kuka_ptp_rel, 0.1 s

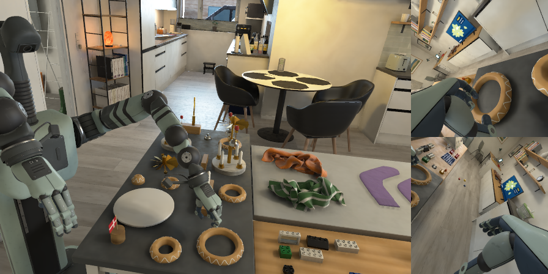R joints 151 27 58 88 71 -22 -32, 533 -178 245, 0 0 -100, 100 0 0, 81, tips 13 -10 103, 18 89 104, 3 90 105, -11 90 102. L joints 122 25 50 75 40 -7 -44, 665 170 50, 6 -1 -100, -98 19 -6, 21, tips 13 -16 90, 14 -63 91, 5 -37 62, -9 -34 55. Torso joints 567. Base. Camera 990 -383 616, -49 77 -41, 83 56 6

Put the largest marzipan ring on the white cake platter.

L: PTP_REL {A1 -0.65, A2 -0.15, A3 -0.23, A4 -0.30, A5 -0.57, A6 0.28, A7 -0.05}
L: GRIP(23.5)
